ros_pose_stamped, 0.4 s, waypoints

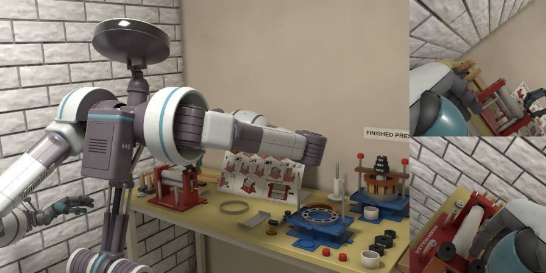R 517 75 180, 0 -1 -100, 18 98 0, 29, tips 22 34 154, 34 83 155, 9 83 155. L 136 369 82, 46 -89 -4, -89 -46 -3, 60, tips 21 -18 153, 30 -98 155, 6 -98 154. Base. Camera -933 -863 675, 84 50 -20, 51 -86 -5
right_pose: {position: {x: 0.5166, y: 0.0753, z: 0.1798}, orientation: {x: 0.091, y: 0.996, z: -0.002, w: 0.001}}
right_gripper: {position: 0.0286}
right_thumb: {thumb_x: 0.0218, thumb_y: 0.0339, thumb_z: 0.1536}
right_index: {index_x: 0.0336, index_y: 0.0827, index_z: 0.1547}
right_middle: {middle_x: 0.0091, middle_y: 0.0831, middle_z: 0.1548}
left_pose: {position: {x: 0.1362, y: 0.3691, z: 0.0823}, orientation: {x: 0.611, y: -0.386, z: 0.596, w: 0.350}}
left_gripper: {position: 0.0598}
left_thumb: {thumb_x: 0.0215, thumb_y: -0.0179, thumb_z: 0.1534}
left_index: {index_x: 0.0297, index_y: -0.0983, index_z: 0.1548}
left_middle: {middle_x: 0.0059, middle_y: -0.0980, middle_z: 0.1545}
base: {forward: 0.0000, left: 0.0000, turn_left: 0.000}

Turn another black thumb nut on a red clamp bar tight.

right_pose: {position: {x: 0.5157, y: 0.0751, z: 0.1806}, orientation: {x: 0.091, y: 0.996, z: -0.003, w: 0.002}}
right_gripper: {position: 0.0268}
right_thumb: {thumb_x: 0.0211, thumb_y: 0.0358, thumb_z: 0.1536}
right_index: {index_x: 0.0335, index_y: 0.0806, index_z: 0.1546}
right_middle: {middle_x: 0.0091, middle_y: 0.0810, middle_z: 0.1549}
left_pose: {position: {x: 0.1353, y: 0.3695, z: 0.0820}, orientation: {x: 0.610, y: -0.387, z: 0.596, w: 0.350}}
left_thumb: {thumb_x: 0.0215, thumb_y: -0.0182, thumb_z: 0.1534}
left_index: {index_x: 0.0297, index_y: -0.0985, index_z: 0.1548}
left_middle: {middle_x: 0.0059, middle_y: -0.0979, middle_z: 0.1545}
base: {forward: 0.0002, left: 0.0000, turn_left: 0.000}
